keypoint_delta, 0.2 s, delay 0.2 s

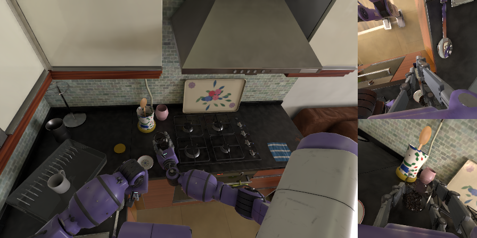R -34 857 577, -30 20 93, 89 -29 34, 68. L -113 840 286, 1 100 8, -100 1 -9, 9. Camera 931, 6 75 66, 100 -8 0

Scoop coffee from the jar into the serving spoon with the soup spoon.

R497524501492480497482526494 L513513472501500493489500505
